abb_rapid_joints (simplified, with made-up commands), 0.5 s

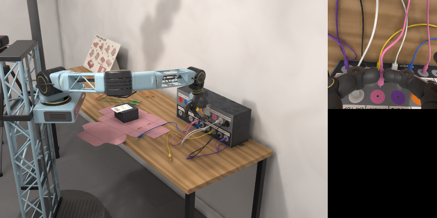R joints 46 76 80 92 -76 67 -84, 836 11 150, 17 16 -97, -61 79 2, 4, tips 0 -16 159, 30 96 176, 0 11 161, -30 96 176. Torso joints 538. Base. Camera 612 -1929 1112, 1 91 -42, 100 -1 0
MoveAbsJ [45.5,76.1,79.9,91.6,-76.2,66.5,-83.9], v10, fine, tool0;
g_MoveTo 3.9;
Set_thumb [0.0,-16.1,158.5];
Set_index [30.3,96.0,175.9];
Set_middle [0.0,11.1,160.5];
Set_ring [-30.3,95.6,176.0];
Set_torso [538.4];
Set_base [0.0,0.0,0.0];

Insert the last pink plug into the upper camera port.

MoveAbsJ [44.8,76.3,79.6,91.0,-76.6,66.0,-83.6], v20, fine, tool0;
g_MoveTo 0.5;
Set_thumb [0.0,-5.2,152.4];
Set_index [30.3,96.4,175.7];
Set_middle [0.0,-6.4,149.1];
Set_ring [-30.3,95.9,175.8];
